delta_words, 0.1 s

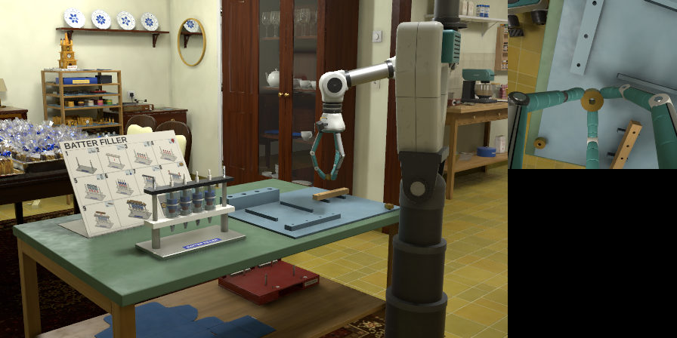R 245 368 1799, 0 100 1, -45 -1 89, 23, tips 0 -18 199, 15 9 200, -16 9 199. Base. Camera 507, 0 19 98, 100 0 0

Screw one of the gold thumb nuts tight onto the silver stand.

R left 62 up 21 near 43 ccw 1 close 15t500515494i479487491m520488492 B500500500
